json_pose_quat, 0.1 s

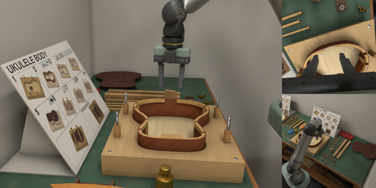R 518 79 142, 0 0 -100, -98 21 0, 53. Base. Camera 545 995 398, 7 -95 -31, -100 -8 1
{"arm": {"position": [0.518, 0.079, 0.142], "rotation": [0.002, -0.627, 0.779, 0.000], "gripper": 0.053}, "base": [0.000, 0.000, 0.000]}

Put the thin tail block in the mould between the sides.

{"arm": {"position": [0.519, 0.018, 0.141], "rotation": [-0.002, -0.607, 0.795, 0.001]}}
